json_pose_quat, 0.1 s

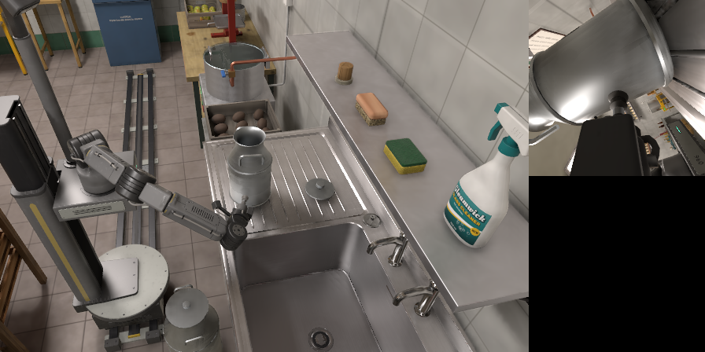R 591 -245 974, 37 92 -10, -28 0 -96, 40. Camera 429 -1205 1992, 17 71 -68, 98 -22 2
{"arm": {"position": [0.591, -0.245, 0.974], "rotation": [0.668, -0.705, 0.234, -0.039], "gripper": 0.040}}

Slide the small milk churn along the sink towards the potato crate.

{"arm": {"position": [0.597, -0.232, 0.974], "rotation": [0.668, -0.705, 0.236, -0.040], "gripper": 0.000}}
